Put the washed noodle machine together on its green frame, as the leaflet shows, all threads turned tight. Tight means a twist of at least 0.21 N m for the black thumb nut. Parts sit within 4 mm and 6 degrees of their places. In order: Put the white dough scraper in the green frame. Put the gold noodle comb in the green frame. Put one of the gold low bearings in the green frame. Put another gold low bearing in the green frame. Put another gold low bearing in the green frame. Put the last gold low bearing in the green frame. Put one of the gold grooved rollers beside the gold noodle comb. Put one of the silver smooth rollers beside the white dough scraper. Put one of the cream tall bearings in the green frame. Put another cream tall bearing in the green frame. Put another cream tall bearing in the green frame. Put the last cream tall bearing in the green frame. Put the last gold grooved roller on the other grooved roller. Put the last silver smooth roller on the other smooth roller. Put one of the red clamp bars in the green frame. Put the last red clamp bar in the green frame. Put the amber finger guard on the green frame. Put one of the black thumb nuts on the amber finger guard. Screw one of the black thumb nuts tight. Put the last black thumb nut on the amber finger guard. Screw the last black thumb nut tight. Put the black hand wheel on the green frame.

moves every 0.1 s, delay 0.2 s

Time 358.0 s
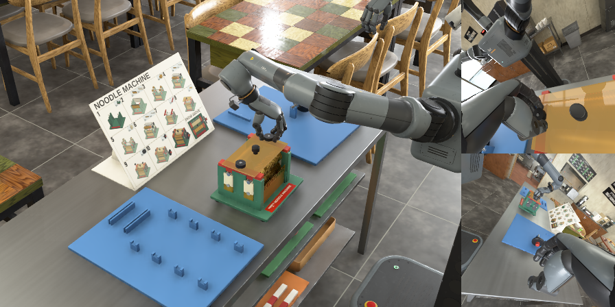C536 R638724745500600500417500444031t517523623i526570625m506570625r485570621e731690718 L533752612501600501400501506021t517472623i525435625m506433625r486440621e565688555

L500497501501500500500t500497499i500503499m500502499
L500497502501498500500t500501500i500499500m500499500
R500500500 L500496501500492500500t500501500i500499500m500499500r500499500
L500497501500474500500t500502500i500499500m500498500r500497500
L500499500500456500500t500502500i500498500m500498500r500496500e512496471
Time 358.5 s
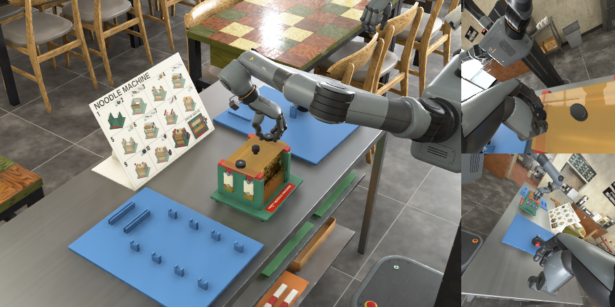C536 R638724745500600500417500444031t517523623i526570625m506570625r485570621e731690718 L533752613501600501400501503024t517473623i525433625m506432625r486440621e565688554

L500500499500447500500t500504500i500496500m500495500r499494500
R500499499 L500499499500445499500t500505500i501495500r499490500
L501500499500446499500r499491500
L501500499500446499500
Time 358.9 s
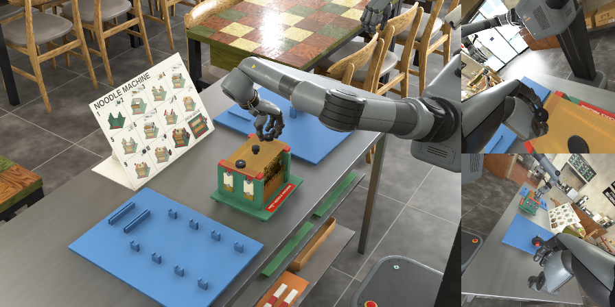C536 R638724746500600500417500444031t517523623i526570625m506570625r485570621e731689718 L532751613500600500419500441031t517476623i526429625m506429625r486435621e570687543

L500500499500447499500
L500500500500450500500
L501500500500453500500
L501500500500456500500
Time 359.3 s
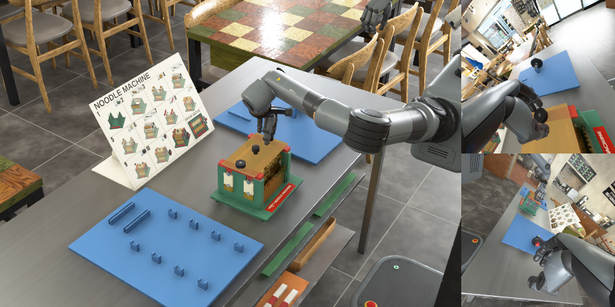C536 R638724746500600500417500444031t517523623i526570625m506570625r485570621e731689718 L532751612501600500488500401036t517479623i526427625m506427625r485427621e582690525

L501500501500458500500
L501500501500459500500
L501500501500459501500
L501500501499456501500
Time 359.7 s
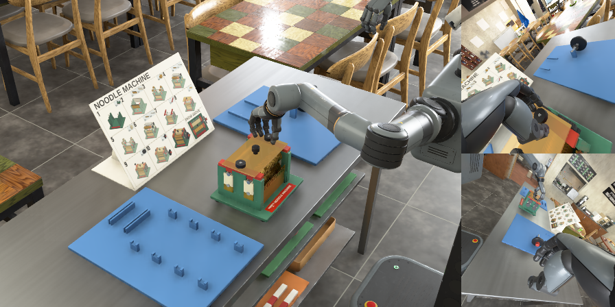C536 R638724745500600500417500444031t517523623i526570625m506570625r485570621e731689718 L532751612502600501552499414036t517479623i526427625m506427625r485427621e591694516

L500500501499453500500
L499500500499450500500
L499501500499448500500e472489529
L500501500498446500500
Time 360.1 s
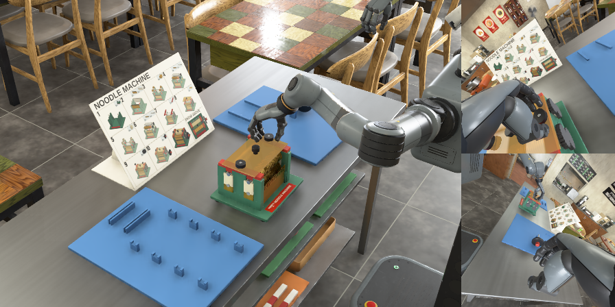C536 R638724745500600500417500444031t517523623i526570625m506570625r485570621e731689718 L533751613502600502594499467036t517479623i526427625m506427625r485427621e589693517

L499499500498445500500
L500501500498452499500t500495501i499506500m500505500r500506500
L500502500498467500500e484489532
L500503499498481500500t500495500i499506500m500505500r501506500
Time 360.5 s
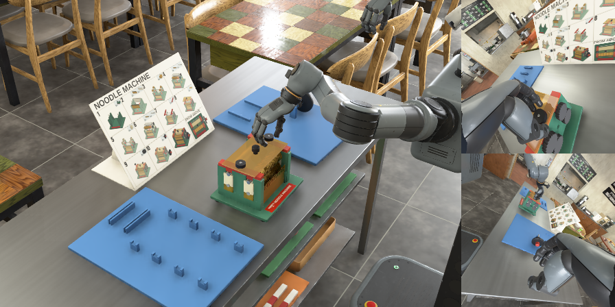C536 R638724746500600500417500444031t517523623i526570625m506570625r485570621e731689718 L532751613501600504589497545036t517479623i526427625m506427625r485427621e577688532

L501502499498492500500i500502500r500504500
L501502499499506499500t500492498i500504499m500502499r500505500
L500502499500523499500t501484495i499509497m500504498
L500502499500538500500t502476492i499513496m500506498
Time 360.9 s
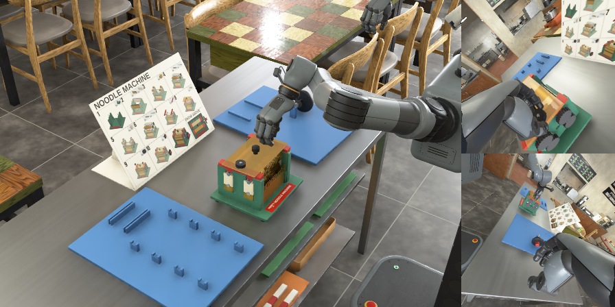C536 R638724746500600500417500444031t517523623i526570625m506570625r485570621e731689718 L533752613500600502576499565025t517474624i525433625m506433625r486434621e572685541

L500501499501549500500t502476492m500506498
L500501498501554500500i499512496m500506498r500501500
L500501498501555501500i499511497
L499501499501554501500t501479493
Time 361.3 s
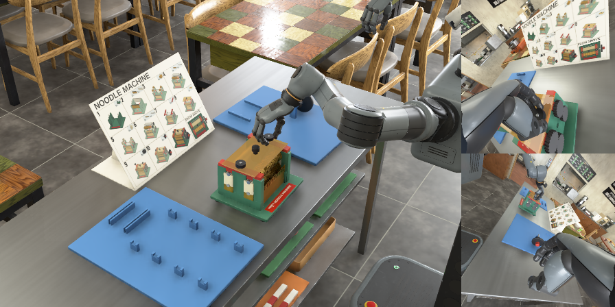C536 R639724746500600500417500444031t517523623i526570625m506570625r485570621e731689718 L533752613502600502599498511020t518471623i525436624m506434624r486437621e579689529

L499500499501550501500t501481494i499510497
L498500499501547501500t501483495i499509498m500505499
L498501499501545501500t501484496i499508498
L497501499501543501500t501485496m500504499
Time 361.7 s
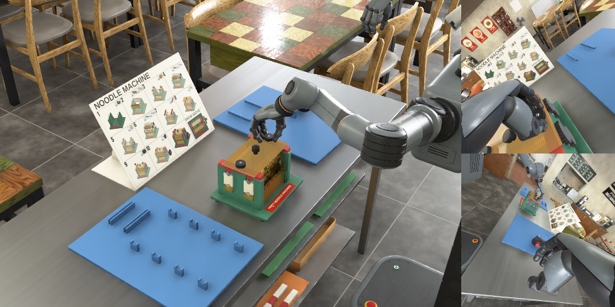C536 R638724745500600500417500444031t517523623i526570625m506570625r485570621e731689718 L533752613502600501578499438020t517471623i525436624m506434624r486438621e590694516

L497501500501542501500t500487496i500507498
L497501500501542501500t500490497i500505498m500503499
L497501500501543501500t499491498i500504499m500502499
L497501501501547501500t499489497i500506498m500503499e475487528
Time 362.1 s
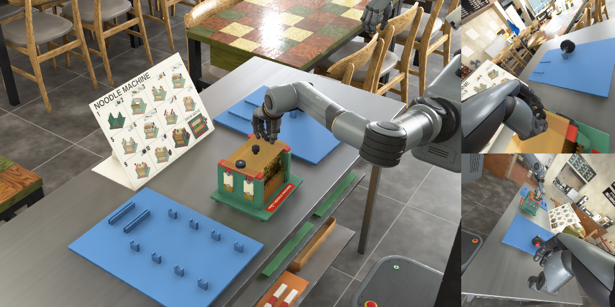C536 R639724745500600500417500444031t517523623i526570625m506570625r485570621e731689718 L533752612501600500525500403020t518472623i525435624m506434624r486438621e590693517

L498500501501552501500t499485496i499509498m500504499
L498500502501555501500t499484495m500505498
L498500502501556500500t500483495i499510497m500506498r500501500e470494546
L498500502501556500500t499485496i499509497m500505498
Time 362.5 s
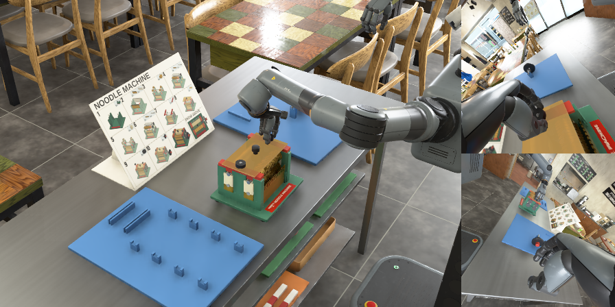C536 R638724745500600500417500444031t517523623i526570625m506570625r485570621e731689718 L533752612500600500454500411020t518471623i525435624m506433624r486438621e580689528

L499500502501555501500t499487497i499508498e477500545
R501500501 L499500503501550501500
L500500503501543500500
L500500502501528500500t499489497
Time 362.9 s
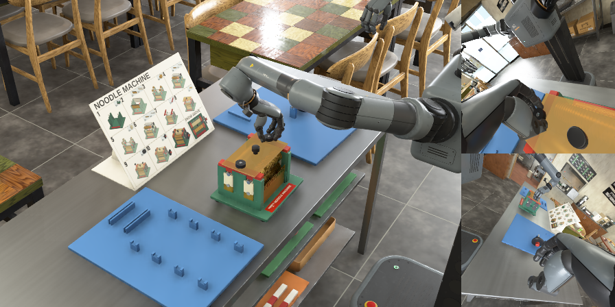C536 R638724745500600500417500444031t517523623i526570625m506570625r485570621e731690718 L533752612500600501404500473020t518471623i525435625m506433624r486439621e569687547

L500500502500512500500t499490497i500507498m500504499
R500500500 Lt498491497i500506498
Lt498491498
Lt499493498i500505499m500503499
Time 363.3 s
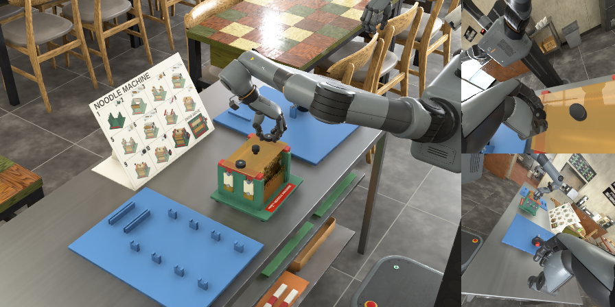C536 R638724745500600500417500444031t517523623i526570625m506570625r485570621e731690718 L532752612500600501400500506021t518471623i525435625m506433625r486439621e565688554

L500499502t500497500i500502500m500501500e502496501
L500497502501500500500t500501500i500500501m500499500
L501497502501492500500t500501500i500499500r500499500
L501497501500481500500t500502500i500499500m500498500r500497500
R500500500 L500498500500466500500t500502500i500498499m500497500r500496500
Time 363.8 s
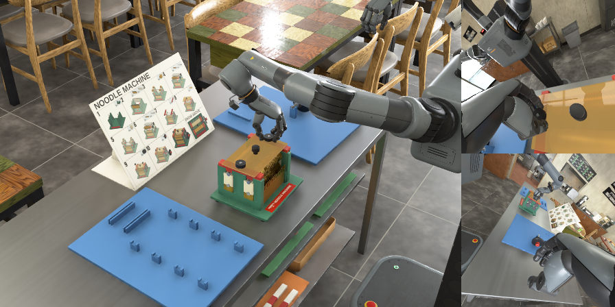C536 R638724745500600500417500444031t517523623i526570625m506570625r485570621e731690718 L532752612500600501400500505023t518472624i525434625m506432625r486439621e566688555

L500499500500453499500t500504500i500496500m500495500r499494500e514497468
L500500499500447499500t500505500i501494499r499490500
L500500499500446499500t499504500i500496500
L500500499500446499500
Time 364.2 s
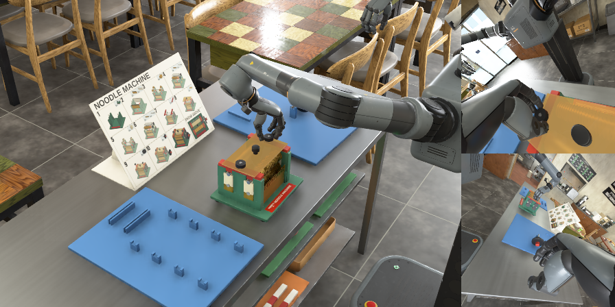C536 R638724746500600500417500444031t517523623i526570625m506570625r485570621e731690718 L533751613500600500409500458029t518475624i526431625m506429625r486435621e569687546

L500500499500446500500
R500500500 L501501499500449500500
L501500500500453500500
L501500500500455500500
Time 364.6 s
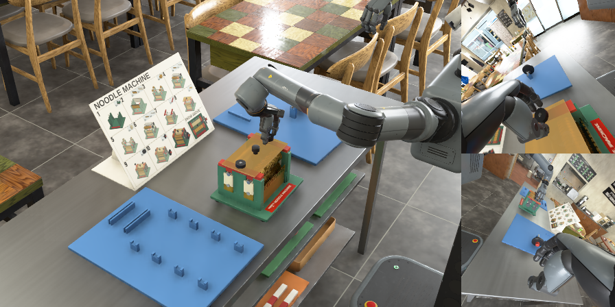C536 R638724746500600500417500444031t517523623i526570625m506570625r485570621e731690718 L532751613501600500470500405036t517479624i526427625m506427625r485427621e581689527

L501500501500457500500
L501500501500458500500
L501500500500458501500
L500500500499457501500
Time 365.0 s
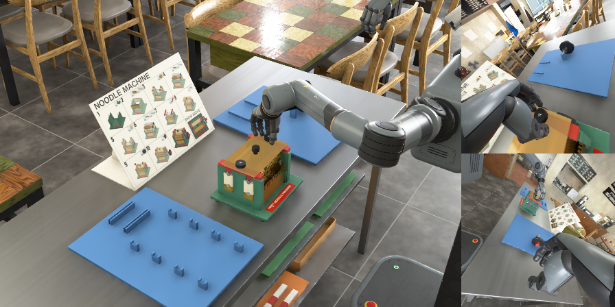C536 R638724745500600500417500444031t517523623i526570625m506570625r485570621e731690718 L532751612502600501538500408036t517479624i526427625m506427625r485427621e590694516

L500501500499455500500
L500501501499451500500
L500500501498447500500e473488526
L499500500498446500500
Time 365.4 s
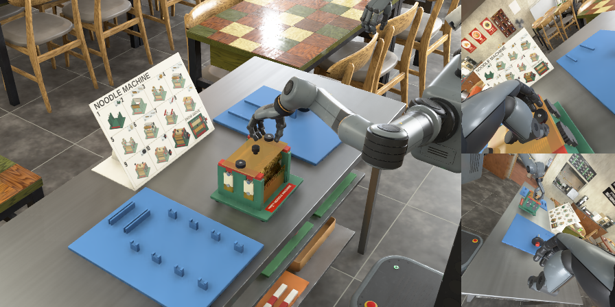C536 R638724745500600500417500444031t517523623i526570625m506570625r485570621e731690718 L533751612502600502587499451036t517479624i526427625m506427625r485427621e590694516

L499499500498451501500
L500503499498465500500
L500503499498479500500
L500502499
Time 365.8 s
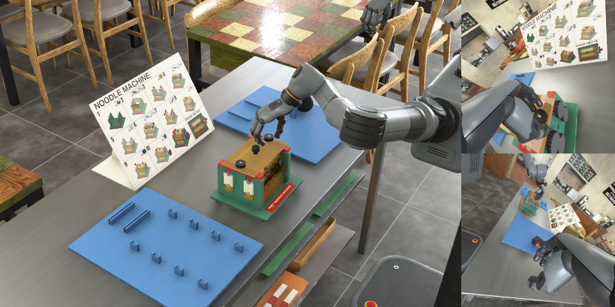C536 R638724746500600500417500444031t517523623i526570625m506570625r485570621e731690718 L533751613501600503596498527036t517479624i526427625m506427625r485427621e579688530

L500502499499498500500
hold
hold
L501501501t500498500i500501500r500503500
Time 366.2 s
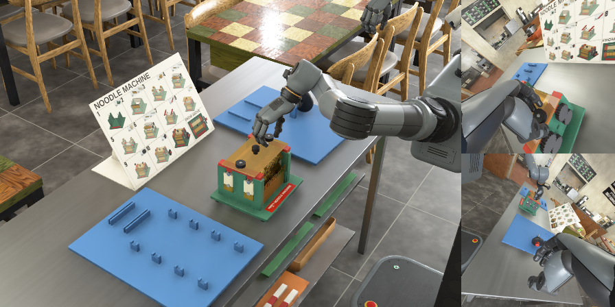C536 R638724746500600500417500444031t517523623i526570625m506570625r485570621e731690718 L532752613500600502589499545035t517479624i526427625m506427625r485427621e575687535

L502501502t500493499i500504499m500502499r501506500
Lt501483497i499509499m500505499
Lt502474493i499514497m500508498
L500501500t503473490i499515496m500508498r500502500
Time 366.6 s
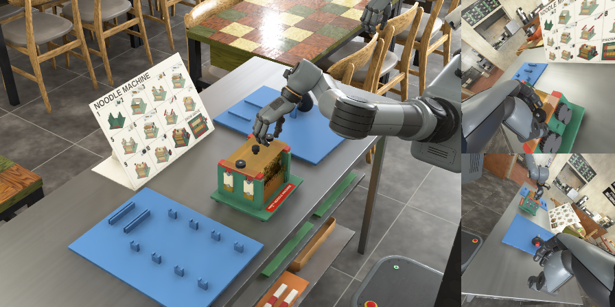C536 R638724745500600500417500444031t517523623i526570625m506570625r485570621e731690718 L533752613501600502589499545030t517475623i526429624m506428624r485431621e575687535

L499501499500502500500
L499501499500511500500t503474490i499516495m500508498r500503500
L498501499500522499500
L498501499501536499500
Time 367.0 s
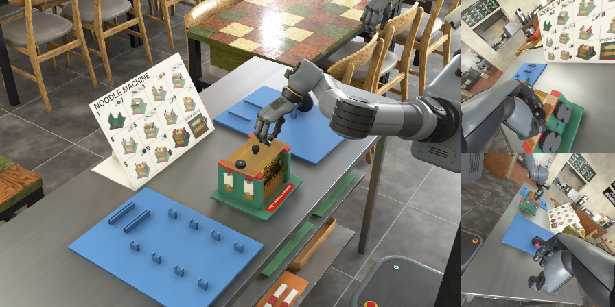C536 R638724746500600500417500444031t517523623i526570625m506570625r485570621e731690718 L533752614500600502591499541021t517469622i525432624m506432624r486433621e575687535

L499501499501547500500
L499501499501551501500
L498501500501551501500
L498500501502549501500
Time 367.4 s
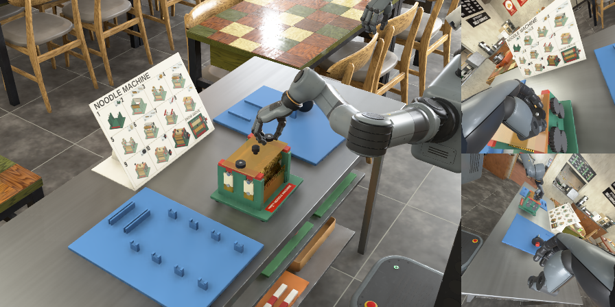C536 R638724745500600500417500444031t517523623i526570625m506570625r485570621e731690718 L533752613502600501599499486021t516470623i525433624m506432624r486436621e583691523

L498500501502547501500
R500501501 L498500502501545501500
L498500502501543501500
L498500502501542501500
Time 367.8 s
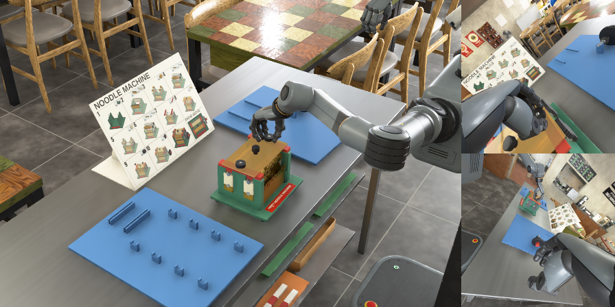C536 R638724745500600500418500443031t517523623i526570625m506570625r485570621e731690718 L533752612501600500565499424020t519469623i525433624m506433624r486436621e592694515

L499500502501543500500
L500500503501544500500t496475490m500504499
L500500503501547501500e475486529
R500500501 L499499502502550501500
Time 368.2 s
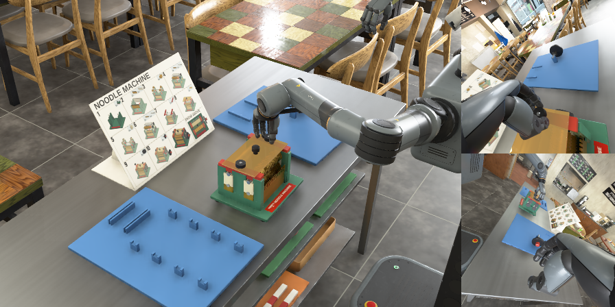C536 R638724745500600500417500444031t517523623i526570625m506570625r485570621e731690718 L533752612501600500508500400019t523469623i525433624m506435623r486436621e588693518

L497499502502544501500
R497501501 L496499502501533500500t492478491i499511497m500508497
L495499504501519501500t497478491m500507497
R499501502 L495499505500508501500
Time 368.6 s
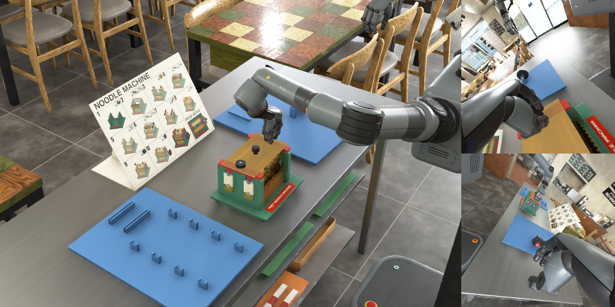C536 R639724745500600500417500444031t517523623i526570625m506570625r485570621e731690718 L534752611501600501445501416012t524465622i525439623m506432624r486436621e578688531

hold
R499501502 L496499505t494482492i499510496
Lt495484493i499509497m500506498
L496497505t498493498i500504499m500502500
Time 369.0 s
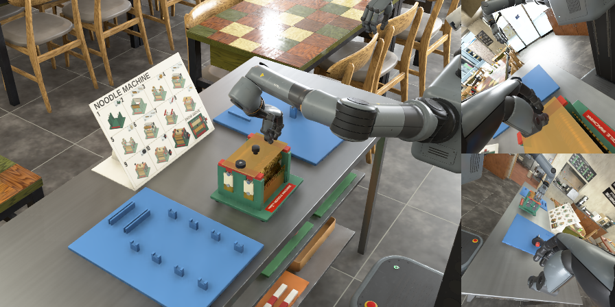C536 R639724745500600500417500444031t517523623i526570625m506570625r485570621e731690718 L534753611501600501436501423011t526463621i525439623m506433624r486436621e575688535

L496495505501500501500t500501500i500499500m500499500
L496495505500490501500i500499500m500499500r500499500
L496496504500478501500t499501500i500498500m500498500r500497500
R499500500 L497497501500464500500t497500499i500498500m500497500r500496500
L498498501500453500500t497502499i500496500m500495500r499494500
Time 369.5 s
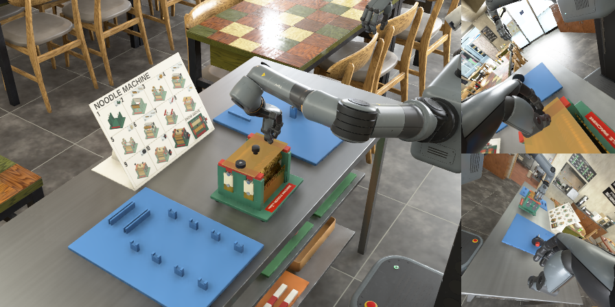C536 R639724746500600500417500444031t517523623i526570625m506570625r485570621e731690718 L533752612501600500445501417016t529467622i525436623m506432624r486435621e576688533

L498499502500458500500t493509500i501493500m500495500r499493500
L499501502501472500500t492511501i501492501m500497501
L500502502501486500500t490511501i500495501m500500501
Lt493506501i500499501
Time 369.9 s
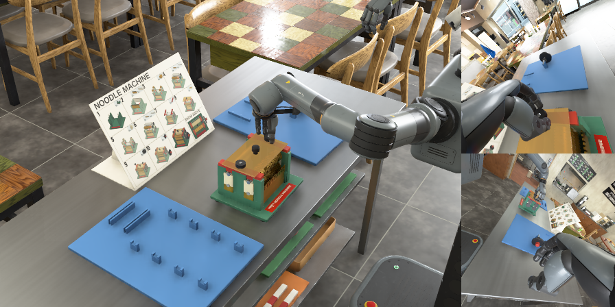C536 R638724745500600500417500444031t517523623i526570625m506570625r485570621e731690718 L533752613501600501501501400029t524474622i526430624m506427624r485428621e585691522

Lt497501501m500501500
Lt500498500
Lt501497500i500502500m500502500r500502500
L501501499t501497500m500501500r500504500
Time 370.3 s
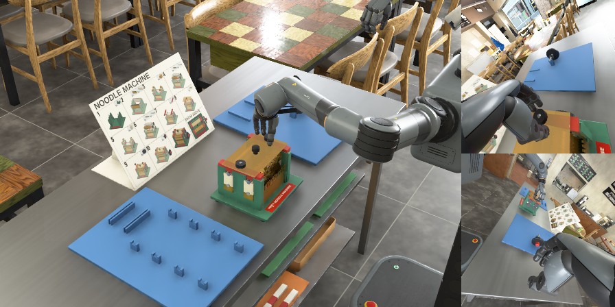C536 R638724746500600500417500444031t517523623i526570625m506570625r485570621e731690718 L533752613501600501509501400037t516481624i526427625m506427625r485426621e587692520

L502501498t501491499i500505499m500503499r501507500
L502501498t502482496i499509498m500505498
Lt503473492i499515496m500508497r500504500
L500500500t503474491i499514496m500509498r500503500
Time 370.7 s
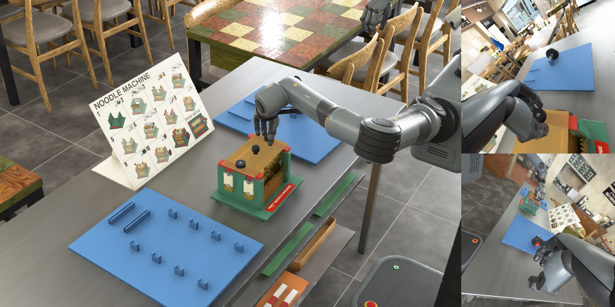C536 R638724745500600500417500444031t517523623i526570625m506570625r485570621e731690718 L533752612501600501508501400029t517475623i526431624m506429624r485431621e587692519

Li499514496m500509498r500503500
L500500501500508501500i499515496r500503500
R501500501 L500500501500520501500t502476491m500510498r500503500
L499500501500534500500t502475490i499516495m500510497e481487523
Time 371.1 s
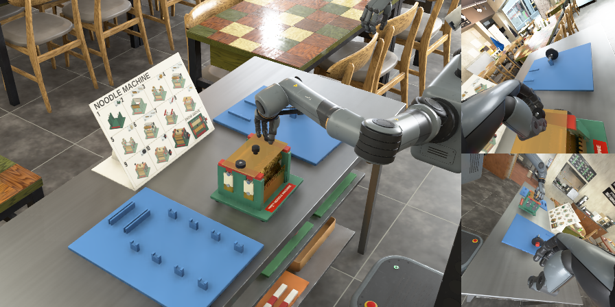C536 R638724745500600500417500444031t517523623i526570625m506570625r485570621e731690718 L533752612501600501507501400019t517469622i525434624m506432624r486435621e588692519

L500500500500544500500
L500500501500542501500
L501500501500533500500
R500500499 L502500500500519500500t496475490m500507498
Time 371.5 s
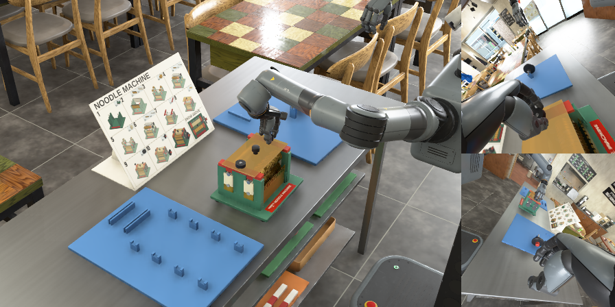C536 R638724746500600500417500444031t517523623i526570625m506570625r485570621e731690718 L533752612500600501456501410018t521469622i525434624m506434624r486438621e580688528

hold
L501500500500502500500t494475490
L501500500
Lt493475490m500508497
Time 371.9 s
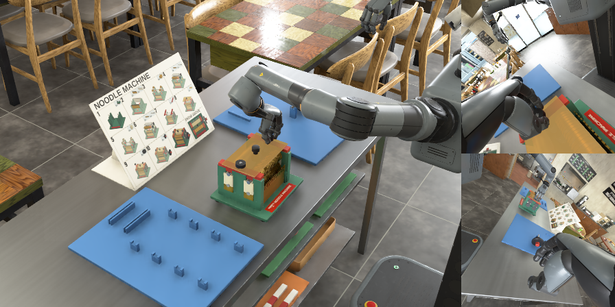C536 R638724745500600500417500444031t517523623i526570625m506570625r485570621e731690718 L533752612501600502436502423018t523469622i525435624m506434624r486438621e575687534

L501500500500510500500
L501500500500521501500
L500500501500526501500t493476490i499513495
L501500501500527500500e488498523
L500499502500519500500
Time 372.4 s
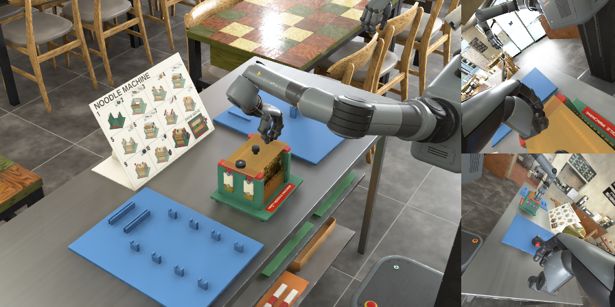C536 R638724745500600500417500444031t517523623i526570625m506570625r485570621e731690718 L533752612500600502426501433017t522469622i525436624m506433624r486438621e574687537

R500501502 Lt494477491i500507498m500511496
R501501503 L499499506
L499499506500501501500
hold
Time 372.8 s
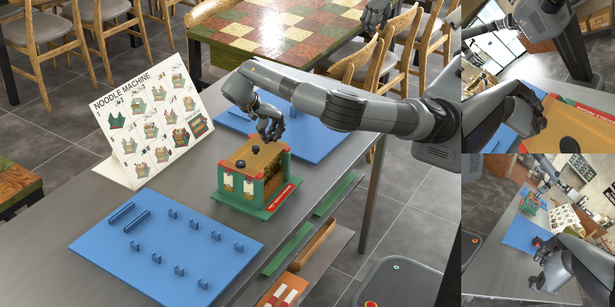C536 R638724745500600500418500443031t517523623i526570625m506570625r485570621e731690718 L534752610501600501411502454013t520467622i525441622m506432625r486438621e571687543

L499500504
R499502502t500498500i500502500m500502500r500502500 L500501501500500500500t494481492i500505498m500510496
R496505495498504499500t500496500i500504500m500504500r500504500 L500501501t497492498i500502500m500504499
R490509485496509498500 L500500501t500501500i500499500m500500501
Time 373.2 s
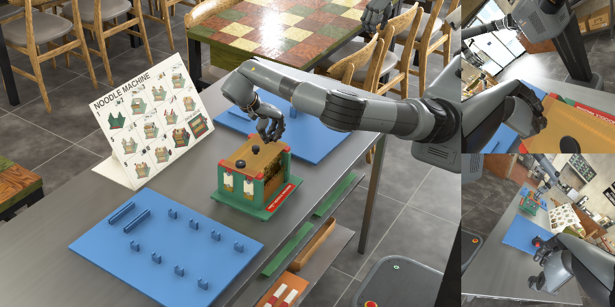C536 R638724745500600500418500443031t517523623i526570625m506570625r485570621e731690718 L534752610501600501411502454013t520466622i525441622m506432625r486438621e570687543

R485512475495512497500i500502500 L500492501t500501500i500498500m500499500r500499500
R481515470494515497500 L499481500t500501500i500498500m500498500r500497500
R481516467493517497500 L499470495500496501500t500501499i500497500m500498499r500496500
R482515467492517498500 L501465487499490501500t499506500i501494501m500496500r499493500
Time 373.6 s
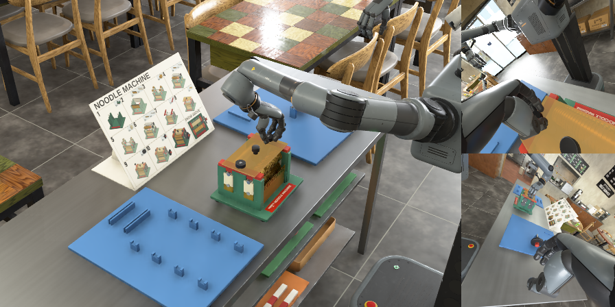C536 R635727739503600495411500454038t517520623i526574625m506574625r485574621e732690718 L534751610502600501411502454017t520469622i525440622m506431625r486438621e571687543

R481515467492517498500 L503471478499486500500t498511501i501489502m500493500r499489500
R480515468492517499500 L503480473500484500500t498511502i501490502m500496500
R478516472492517500500 L502486472500483500500i501493501
R476516478492517500500 L502488473499482500500t499504501i500496501
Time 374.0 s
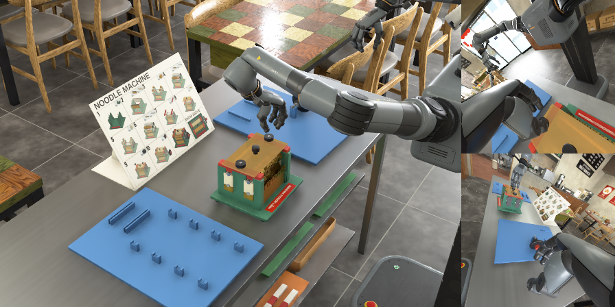C536 R626734724505598482403501478038t517519623i526574625m506574625r485574621e732691718 L534738605500600501417501444027t519474622i525433623m506427625r485430621e576686535

R475516484492518500500 L502488475499482500500i500498500
R473517488491518501500 L503488475500483500500t499501500
R470517492491517502500e480490506 L503487473500483500500
R468516496492517502500 L502487473499483500500
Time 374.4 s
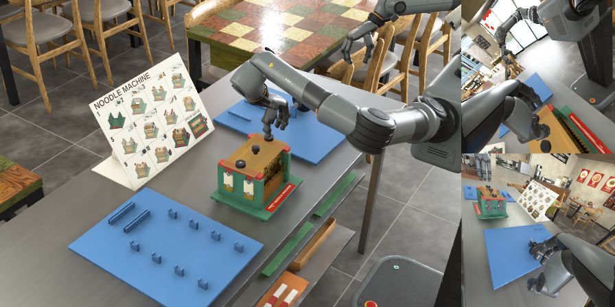C536 R615741714500595470400501504038t517519623i526574625m506574625r485574621e728689720 L535732593500600500436500423040t518481624i526426625m506425625r485425621e585689522

R465515501493518503500 L502488474499483499500
R464517506493518503500 L502489475499483499500
R463517508493518504500 L502491480500487500500e517513487
R463517508493518504500e469503510 L502493485500491500500e512512492
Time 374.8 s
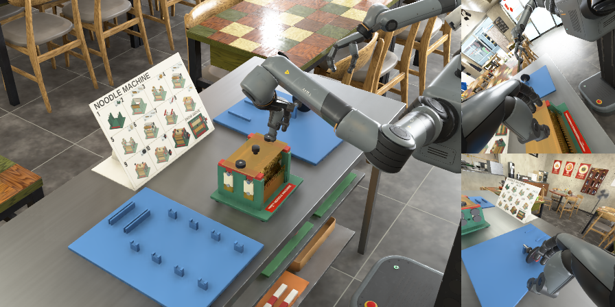C536 R601748711488591459404501529038t517519623i526574625m506574625r485574621e718685723 L536727581500600500458500409040t517482624i526426625m506425625r485424621e595695513

R463519508493518505500e470514512 L501497492499495500500
R464522508493517506500e471524513
R473523506495512505500e480528512
R485522504497508503500
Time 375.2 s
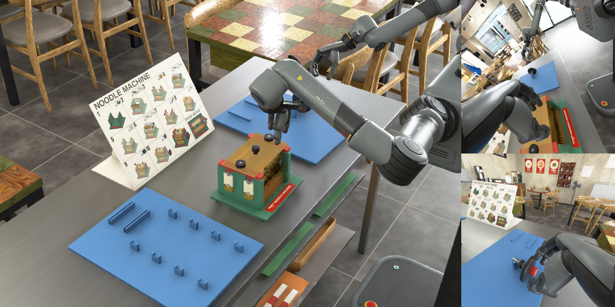C536 R584755714472585455415501553038t517519623i526574625m506574625r485574621e704685727 L537724574500600500473500404040t517482624i526426625m506425625r485424621e600699509

R494514502
R498505502 L501499499
hold
R500500500500500501500
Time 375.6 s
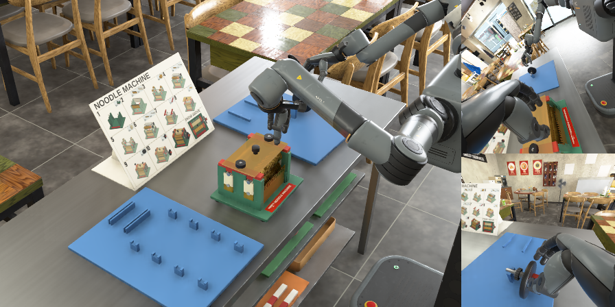C536 R576764715463581454423501563038t517519623i526574625m506574625r485574621e697695731 L537724574500600499473499404040t517482624i526426625m506425625r485424621e600699509

hold
hold
R500507502500501500500
R501515504501502500500
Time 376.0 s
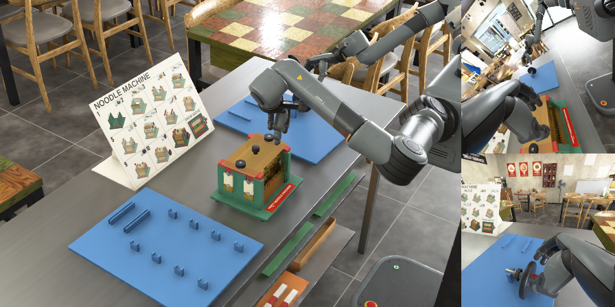C536 R576764716463581454423500564038t517519623i526574625m506574625r485574621e697696731 L537724574500600499473499404040t517482624i526426625m506425625r485424621e600699509

R501520503
R500520502
R499520500
R499519498
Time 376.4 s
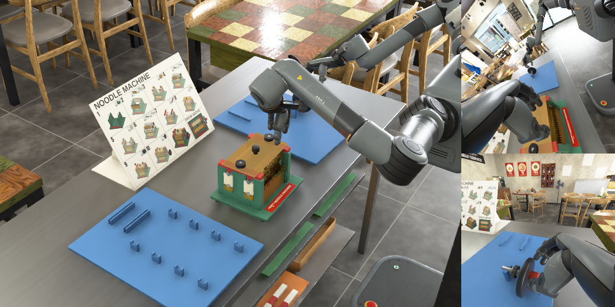C536 R576770717462581456424500565038t517519623i526574625m506574625r485574621e697700732 L537724574500600499473499404040t517482624i526426625m506425625r485424621e600699509

R498515498
R498511498
R499506498
hold
